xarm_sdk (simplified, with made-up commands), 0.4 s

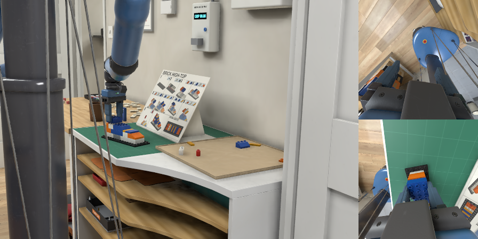R 548 121 87, 0 0 -100, 91 -40 0, 46. L 135 225 100, -9 -1 -100, 0 -100 1, 94. Base. Camera -1097 -796 451, 92 35 -19, 36 -93 1
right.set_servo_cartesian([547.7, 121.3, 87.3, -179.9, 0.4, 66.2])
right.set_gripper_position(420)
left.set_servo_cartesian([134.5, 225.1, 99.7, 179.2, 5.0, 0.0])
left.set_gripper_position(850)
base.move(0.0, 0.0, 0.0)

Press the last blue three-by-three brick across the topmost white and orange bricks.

right.set_servo_cartesian([547.7, 121.7, 83.5, -179.9, 0.3, 66.2])
right.set_gripper_position(334)
left.set_servo_cartesian([134.4, 225.1, 99.7, 179.1, 5.0, 0.0])
base.move(-0.1, 0.0, 0.0)
